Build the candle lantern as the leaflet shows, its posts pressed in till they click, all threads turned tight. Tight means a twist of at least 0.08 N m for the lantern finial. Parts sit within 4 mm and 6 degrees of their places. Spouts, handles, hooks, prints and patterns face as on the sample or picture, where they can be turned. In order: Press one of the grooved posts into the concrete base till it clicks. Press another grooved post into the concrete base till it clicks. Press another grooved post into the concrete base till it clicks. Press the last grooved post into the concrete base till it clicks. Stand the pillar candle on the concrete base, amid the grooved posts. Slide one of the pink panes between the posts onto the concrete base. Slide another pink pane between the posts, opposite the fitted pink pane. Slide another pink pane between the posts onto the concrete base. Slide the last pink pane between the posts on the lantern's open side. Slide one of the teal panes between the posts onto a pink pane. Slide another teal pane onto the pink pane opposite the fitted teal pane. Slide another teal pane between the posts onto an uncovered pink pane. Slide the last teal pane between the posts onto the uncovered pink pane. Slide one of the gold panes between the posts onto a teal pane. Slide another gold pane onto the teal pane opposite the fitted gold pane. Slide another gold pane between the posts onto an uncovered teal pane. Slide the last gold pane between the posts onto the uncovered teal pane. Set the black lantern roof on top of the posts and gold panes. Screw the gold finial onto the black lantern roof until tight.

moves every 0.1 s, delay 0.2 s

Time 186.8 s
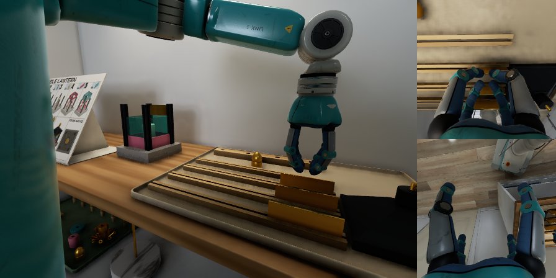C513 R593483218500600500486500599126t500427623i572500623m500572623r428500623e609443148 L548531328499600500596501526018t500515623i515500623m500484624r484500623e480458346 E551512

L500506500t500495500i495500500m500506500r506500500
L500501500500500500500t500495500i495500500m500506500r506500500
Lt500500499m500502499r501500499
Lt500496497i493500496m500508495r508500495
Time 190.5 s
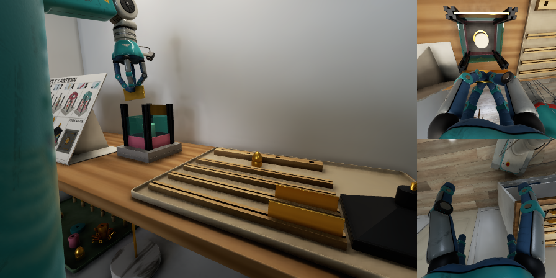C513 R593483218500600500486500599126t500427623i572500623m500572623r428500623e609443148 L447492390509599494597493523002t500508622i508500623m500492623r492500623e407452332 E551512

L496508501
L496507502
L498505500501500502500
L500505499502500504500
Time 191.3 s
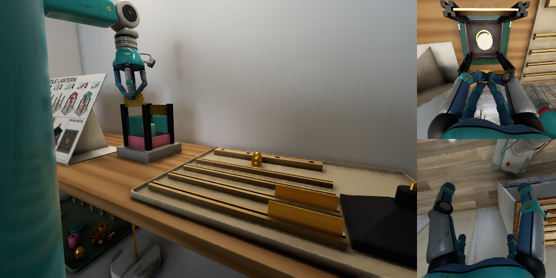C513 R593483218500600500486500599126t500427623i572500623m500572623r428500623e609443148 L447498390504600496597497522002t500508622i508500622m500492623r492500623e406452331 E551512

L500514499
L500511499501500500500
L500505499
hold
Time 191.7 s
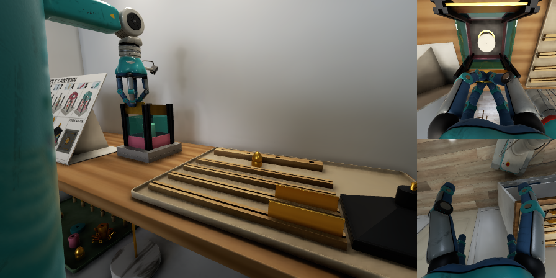C513 R593483218500600500486500599126t500427623i572500623m500572623r428500623e609443148 L447503390499600499597501522002t500508622i508500623m500492623r492500623e406452331 E551512

L499499500
hold
Lt500493496i489501493m500512493r512501493
L500499500t500498499i496500498m500504498r504500498
L500500500t500501500i501500500m500499500r499500500
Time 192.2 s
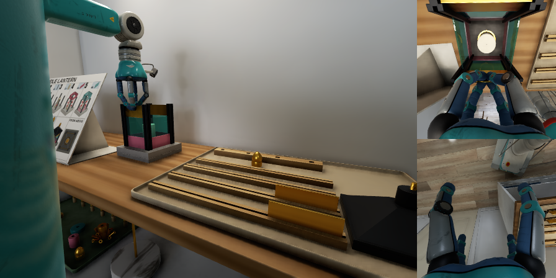C513 R593483218500600500486500599126t500427623i572500623m500572623r428500623e609443148 L447505390500600500597500522002t500508622i508500623m500492623r492500623e405452331 E551512

Lt500502500i502500500m500498500r498500500
L500497499t500503500i503500500m500497500r497500500
L499488499t500504500i504500500m500496500r496500500
L501477499
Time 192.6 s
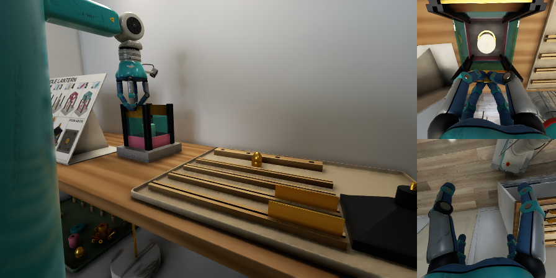C513 R593483218500600500486500599126t500427623i572500623m500572623r428500623e609443148 L447505390500600500597500522007t500510623i510500623m500490623r490500623e405452331 E551512

L507468494m500497500r497500500
L516466486t500502500i502500500m500497500r497500500
L530479476500499500500i502500500
L542495467
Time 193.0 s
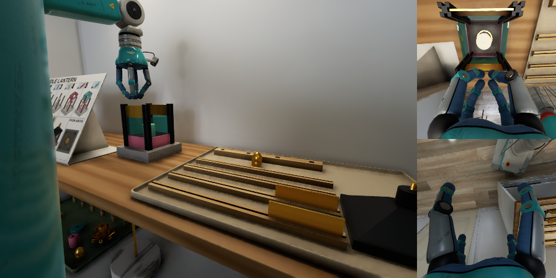C513 R593483218500600500486500599126t500427623i572500623m500572623r428500623e609443148 L450495388500600500597500523014t500514623i513500623m500486623r487500623e406452331 E551512

L546506464
L547513463499499500500
L546515464
L546515464
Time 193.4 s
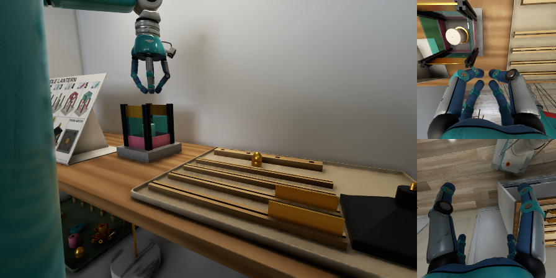C513 R593483218500600500486500599126t500427623i572500623m500572623r428500623e609443148 L467494374499600501597501524017t500515623i515500623m500485623r485500623e408451332 E551512

L546515464
L546515464t500501500
L545515464500499500500e533499517
L545514464e536497516
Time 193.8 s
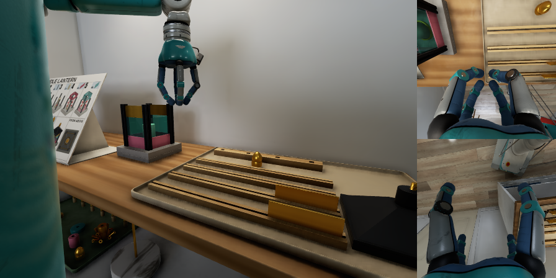C513 R593483218500600500486500599126t500427623i572500623m500572623r428500623e609443148 L488501358499600500597501524017t500515623i515500623m500485623r485500623e416452338 E551512

L546514464
L546515464499499499500
L545515465
L545515464
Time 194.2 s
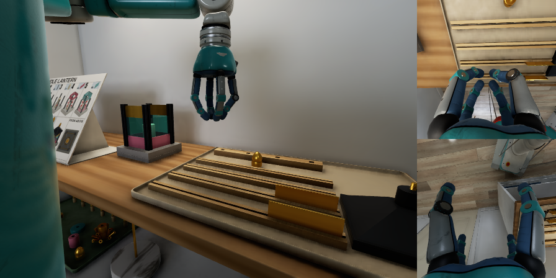C513 R593483218500600500486500599126t500427623i572500623m500572623r428500623e609443148 L508508342499600500597501525018t500516623i515500623m500485623r485500623e434451346 E551512

L545515463500499500500
L545515464e556504500
L540514468
L534512473
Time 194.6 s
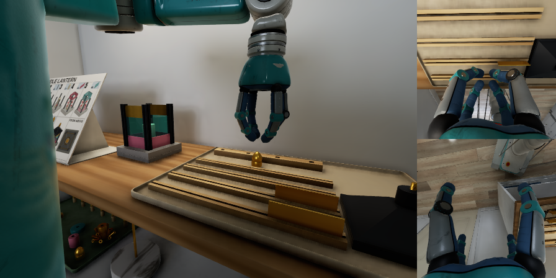C513 R593483218500600500486500599126t500427623i572500623m500572623r428500623e609443148 L528516325499600500596501526018t500516623i515500623m500485623r485500623e457454350 E551512

L522513482
L509513492
L502508497
hold
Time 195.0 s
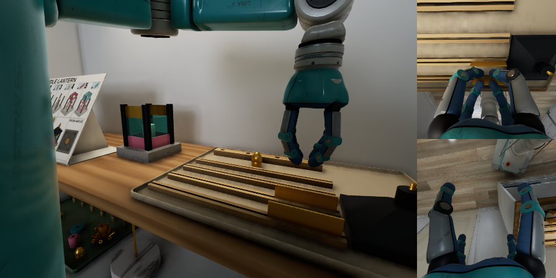C513 R593483218500600500486500599126t500427623i572500623m500572623r428500623e609443148 L540521316499600500596501526018t500516623i515500623m500485623r485500623e476457347 E551512

hold
hold
L499507500
L499516500
L499521500
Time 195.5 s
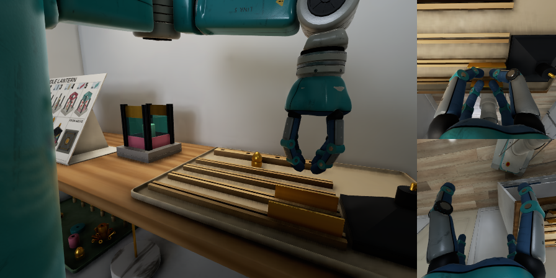C513 R593483218500600500486500599126t500427623i572500623m500572623r428500623e609443148 L541524315499600500596501526018t500516623i515500623m500485623r485500623e477458347 E551512

L499521499t500497500i496500500m500505500r504500500
L500518499t500496501i495500500r505500500
L500513500m500506500r505500500
L499506500t500495500i495500500m500506499r506500500
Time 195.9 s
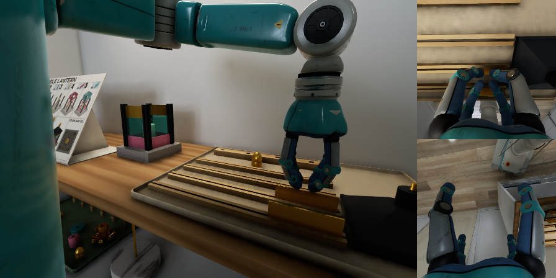C513 R593483218500600500486500599126t500427623i572500623m500572623r428500623e609443148 L541532315499600500596501526017t500515623i515500623m500485623r485500623e478463348 E551512

Lt500494500i495500500m500506500r506500500
Lt500494500i499500500m500501500r506500500
Lt500497498i495500497m500505497r505500497
L500498500t500494495i489500493m500512492r511500492
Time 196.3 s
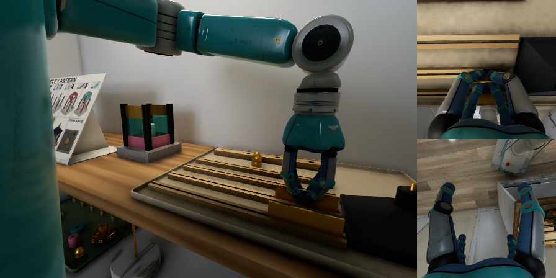C513 R593483218500600500486500599126t500427623i572500623m500572623r428500623e609443148 L541536315499600500596501526006t500510624i510500624m500490624r490500624e479465348 E551512

L500490500t500490492i483500489m500518488r517500488
L498479500500498500500t500489493i484500490
L491473507501492500500t500490494i485500491m500516490
L482471517501486499500e474482503
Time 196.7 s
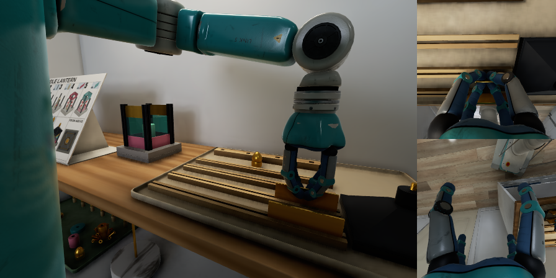C513 R593483218500600500486500599126t500427623i572500623m500572623r428500623e609443148 L541535315499600500596501526003t500509623i509500622m500492623r492500623e479464348 E551512

L472472529501481499500m500515491e460480504
L463473538501478499500
L458475542501477499500
L457477542501478499500
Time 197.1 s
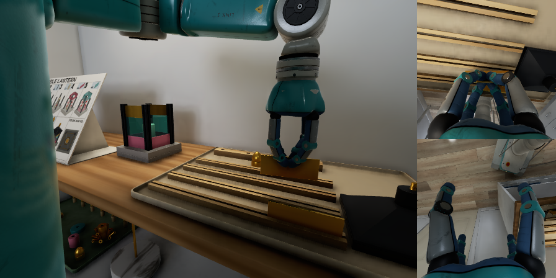C513 R593483218500600500486500599126t500427623i572500623m500572623r428500623e609443148 L534523323500600501589500545003t500509622i508500622m500492622r492500623e467456349 E551512

L458477543502478499500
L457477543501477499500
L457477544501477498500
L457477544501477498500
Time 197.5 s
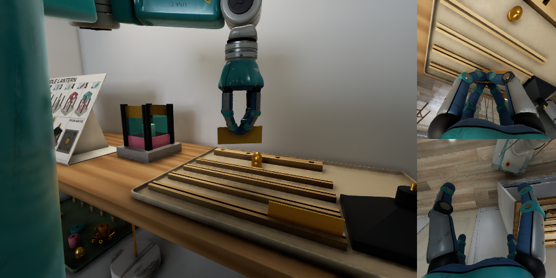C513 R593483218500600500486500599126t500427623i572500623m500572623r428500623e609443148 L516513342501600503569497572003t500509622i508500622m500492622r492500623e443453348 E551512

L457476543501477498500
L458477543501478498500
L458477543501477498500
L458477543501477498500
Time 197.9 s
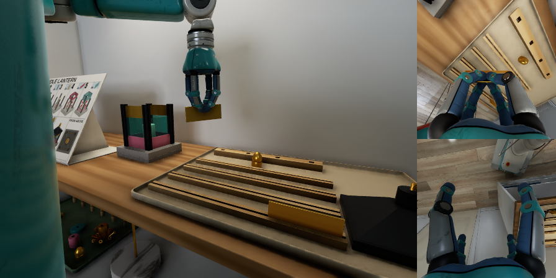C513 R593483218500600500486500599126t500427623i572500623m500572623r428500623e609443148 L497503362503600505539494592003t500509622i508500622m500492622r492500623e425451343 E551512

L458477543501478498500
L458478542501478498500
L463481537501480498500
L469486530500483498500
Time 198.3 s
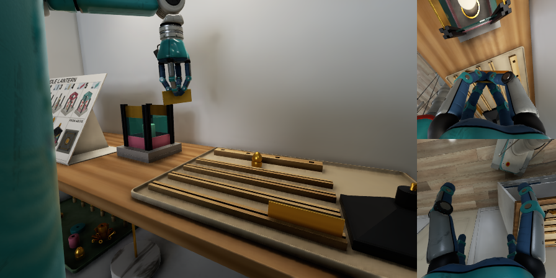C513 R593483218500600500486500599126t500427623i572500623m500572623r428500623e609443148 L479494381505600507505493600003t500509622i508500622m500492622r492500623e416451338 E551512

L480496518500488499500
L490505506501493500500
L495509499
L497509496
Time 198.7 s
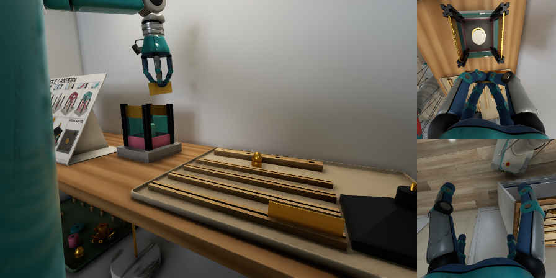C513 R593483218500600500486500599126t500427623i572500623m500572623r428500623e609443148 L466488395505600508480493598003t500509622i508500622m500492622r492500623e416451338 E551512

L499505497
hold
hold
L498502498
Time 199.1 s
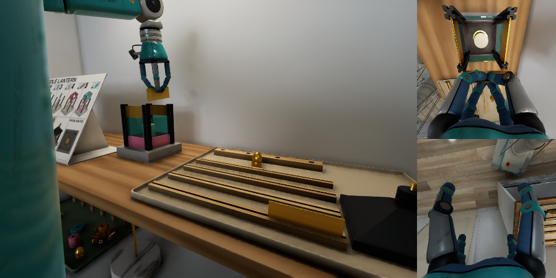C513 R593483218500600500486500599126t500427623i572500623m500572623r428500623e609443148 L465492394505599509477492597003t500509622i508500622m500492622r492500623e414452337 E551512

L497506497
L497508496
L497508496499500500500
L498507498497500501500
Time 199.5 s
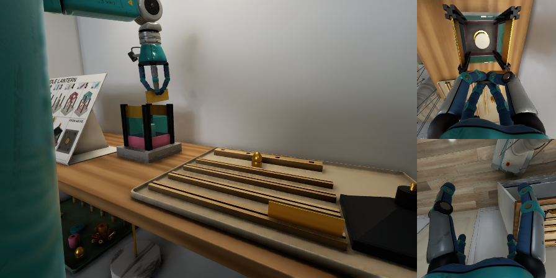C513 R593483218500600500486500599126t500427623i572500623m500572623r428500623e609443148 L464494393505599509477492597003t500509622i508500622m500492622r492500623e413452336 E551512

L500506500496500502500
L501507501495500503500
L501507502494500504500
L500510502496500503500
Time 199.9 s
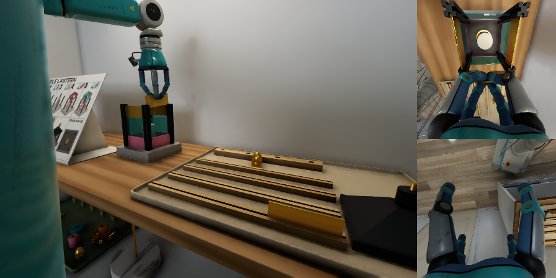C513 R593483218500600500486500599126t500427623i572500623m500572623r428500623e609443148 L464498393503600505477496597003t500509622i508500622m500492622r492500623e413452336 E551512

L500513501498500502500
L500512500
L500510500
L499506500
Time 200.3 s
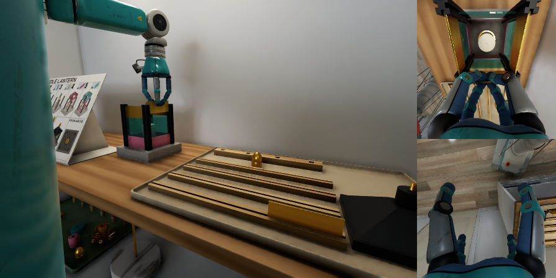C513 R593483218500600500486500599126t500427623i572500623m500572623r428500623e609443148 L464503394499600500477500597003t500508622i508500622m500492622r492500623e417453339 E551512

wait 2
L499499500t500493496i489499494m501512493r512499493
Lt500498499i496500498m500504498r504500498
Lt500501500i501500500m500499500r499500500
L499496500t500502500i502500500m500498500r498500500
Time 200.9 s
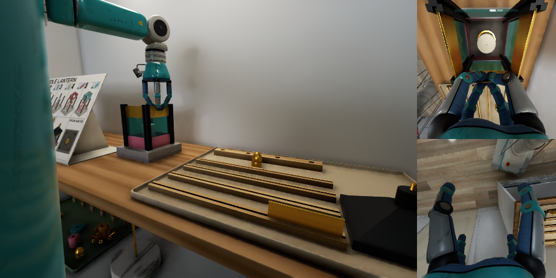C513 R593483218500600500486500599126t500427623i572500623m500572623r428500623e609443148 L464506394499600500477500597003t500509622i508500622m500492623r492500623e417454339 E551512

L499486499t500503500i503500500m500497500r497500500
L500475498500502500500t500503500i503500500
L504465490500510500500m500498500r498500500
L509462479500519500500t500502500i502500500m500498500r498500500
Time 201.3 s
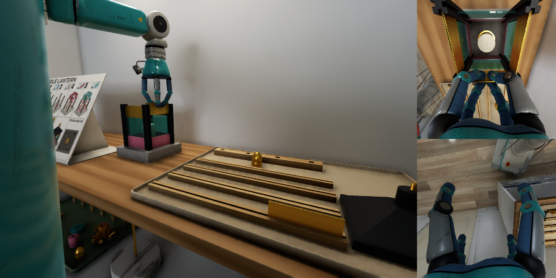C513 R593483218500600500486500599126t500427623i572500623m500572623r428500623e609443148 L464502394499600500478500597009t500512623i511500623m500489623r489500623e417453339 E551512

L517478463500523500500t500502500i502500500m500497500r496500500
L525499450499524500500i502500500m500497500
L530511445499523500500i502500500m500497500
L533515446500522500500t500501500
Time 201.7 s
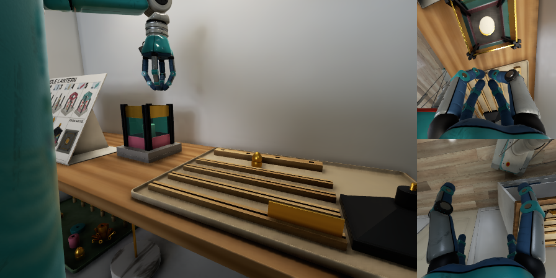C513 R593483218500600500486500599126t500427623i572500623m500572623r428500623e609443148 L470491382499600500506500600014t500514623i513500623m500487623r487500623e415451338 E551512

L534516448500521500500
L536517448499521499500
L538517449499521499500
L538517450499521500500e530501516
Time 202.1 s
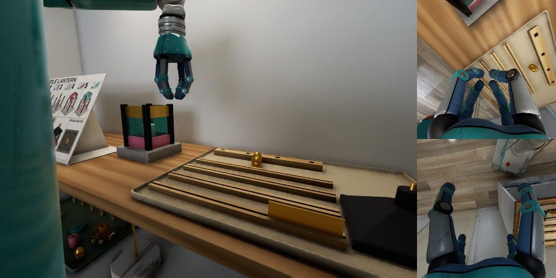C513 R593483218500600500486500599126t500427623i572500623m500572623r428500623e609443148 L484498358499600501539500592017t500515623i515500623m500485623r485500623e415451337 E551512

L538517450499521500500e536500517
L539517450499521500500e543502518
L539517451500521500500e551504517
L540517452500521499500e557506514
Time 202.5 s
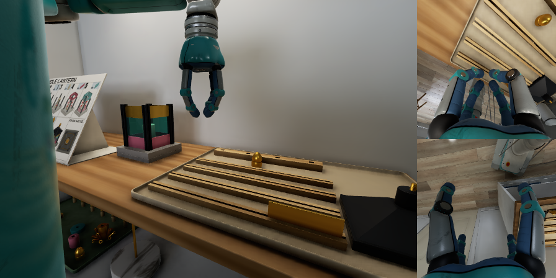C513 R593483218500600500486500599126t500427623i572500623m500572623r428500623e609443148 L501506335499600500567501575017t500515623i515500623m500484623r485500623e427452344 E551512

L542518453499521499500e562508510
L543518455499521500500
L542517461500519500500
L538516468500517499500
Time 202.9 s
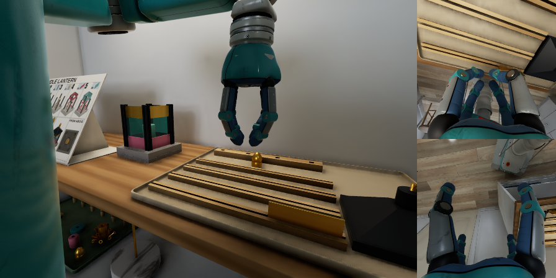C513 R593483218500600500486500599126t500427623i572500623m500572623r428500623e609443148 L519515314499600500587501549017t500515623i515500623m500484623r485500623e453454350 E551512

L525516479500513499500
L512515490500508500500
L504508497
hold
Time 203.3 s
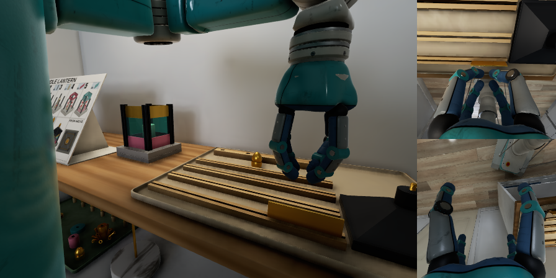C513 R593483218500600500486500599126t500427623i572500623m500572623r428500623e609443148 L533522302499600500596501528017t500515623i515500623m500484623r485500623e477460348 E551512

L499498500500500499500
hold
L499500500
L499507500
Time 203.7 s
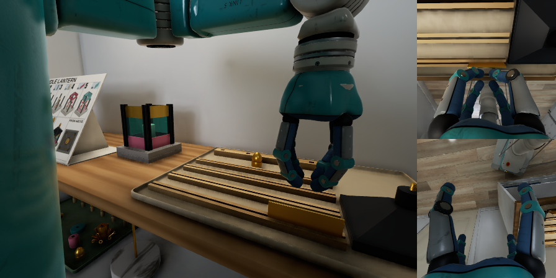C513 R593483218500600500486500599126t500427623i572500623m500572623r428500623e609443148 L533524302499600500596501527017t500515623i515500623m500484623r485500623e478461348 E551512

L499515499
L499520499
L499522500t500497500i497500500m500504500r504500500
L500518500t500496500r505500500
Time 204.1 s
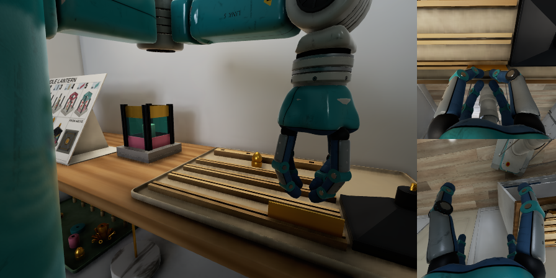C513 R593483218500600500486500599126t500427623i572500623m500572623r428500623e609443148 L533529302499600500596501527017t500515623i515500623m500484623r485500623e479463348 E551512

L500513500i496500500m500505500r505500500e502505500
L499506499t500496500i496500500m500505500r505500500
Lt500496500i496500500m500505500r505500500
Li496500501m500505500r505500500
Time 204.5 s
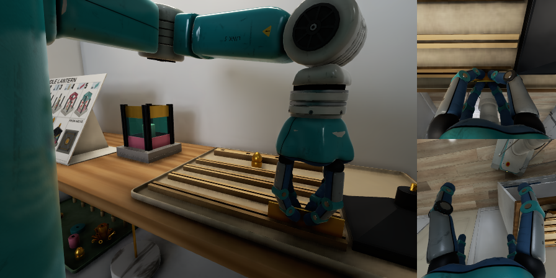C513 R593483218500600500486500599126t500427623i572500623m500572623r428500623e609443148 L533536302499600500596501527010t500512623i512500623m500488623r489500623e480468348 E551512

L499499500t500500499i499500500m500501499r502500499
Lt500496497i494500496m500507495r508500495
Lt500491495i488500492m500513492r514500491
L500500500t500489494i484500490m500516490r517500489
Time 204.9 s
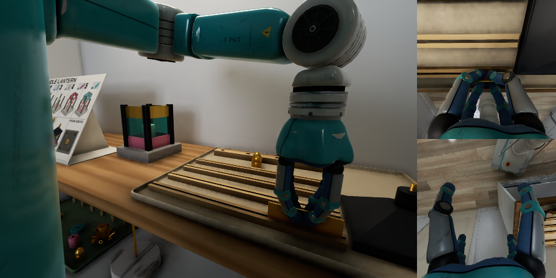C513 R593483218500600500486500599126t500427623i572500623m500572623r428500623e609443148 L533536302499600500596501527007t500511623i510500624m500490624r491500624e480468348 E551512

Lm500515491r516500490
Li486500492
hold
hold
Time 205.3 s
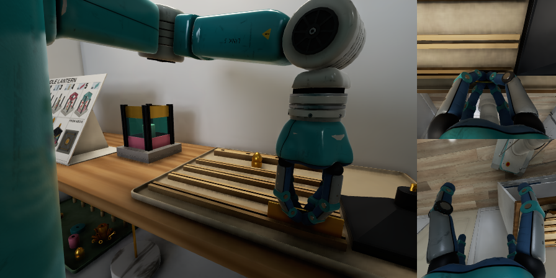C513 R593483218500600500486500599126t500427623i572500623m500572623r428500623e609443148 L533537302499600500596501527003t500509622i508500622m500492622r492500623e480468348 E551512

L499490500
L498479500500499500500
L495471505500495500500
L490467511501490499500
L478468524501486499500
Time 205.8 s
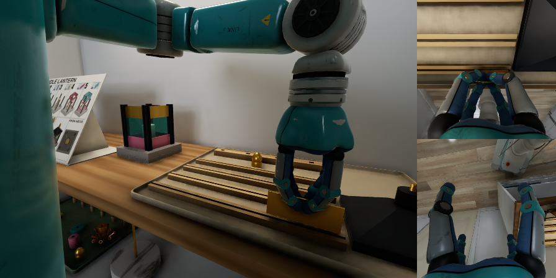C513 R593483218500600500486500599126t500427623i572500623m500572623r428500623e609443148 L533531302499600500596501528003t500509622i508500622m500492622r492500623e479466348 E551512

L468470536501483499500
L463475542501482499500
L461478544501483500500
L460480545501483500500
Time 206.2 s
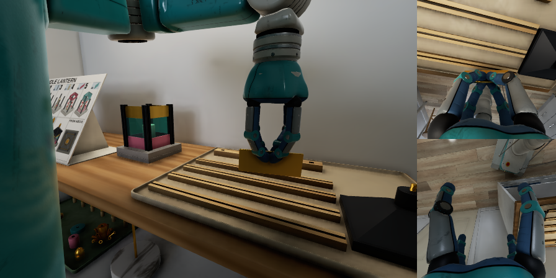C513 R593483218500600500486500599126t500427623i572500623m500572623r428500623e609443148 L523518315501600501587499549003t500509622i508500622m500492622r492500623e463458350 E551512

L460481545501483499500
L461481545501483499500
L461481545501484499500
L461480545501484499500
